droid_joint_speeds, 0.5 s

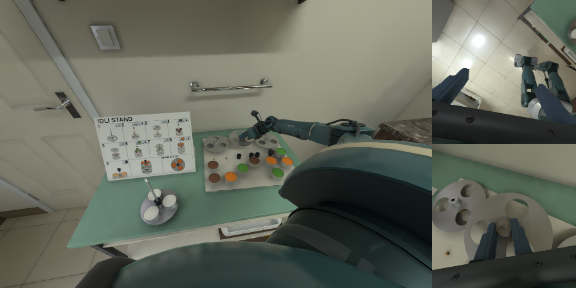R joints 42 69 -62 63 -63 28 -45, 557 -547 85, 70 14 -70, 20 -98 0, 23. L joints 22 135 0 107 138 -99 12, 277 401 502, 0 0 -100, 0 -100 0, 110. Torso joints 422. Base. Head -34 41. Camera 99 -48 598, 62 -42 -66, -56 -83 0

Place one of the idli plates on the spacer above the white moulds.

[0.04, 0.21, 0.02, 0.65, -0.10, 0.20, -0.05, 1.00, 0.00, 0.00, 0.00, 0.00, 0.00, 0.00, 0.00, 0.00, 0.000, 0.000, 0.000, 0.000, 0.00, 0.00]
